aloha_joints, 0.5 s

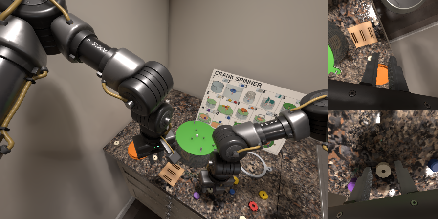R joints 85 16 -120 116 -63 -18 -4, 386 -141 17, 0 0 -100, 18 -98 0, 40. L joints 113 7 -110 127 -63 8 -123, 380 71 212, 0 0 -100, -49 87 0, 18. Torso joints 884. Base. Camera 132 11 674, 72 9 -69, 13 -99 0
[1.972, 0.130, -1.926, 2.215, -1.099, 0.145, -2.152, 0.16, 1.480, 0.288, -2.103, 2.028, -1.097, -0.314, -0.065, 0.36, 0.884, 0.000, 0.000, 0.000]

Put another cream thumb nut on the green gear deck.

[1.972, 0.130, -1.926, 2.214, -1.099, 0.144, -2.153, 0.16, 1.481, 0.288, -2.101, 2.030, -1.099, -0.314, -0.064, 0.01, 0.884, 0.000, 0.000, 0.000]
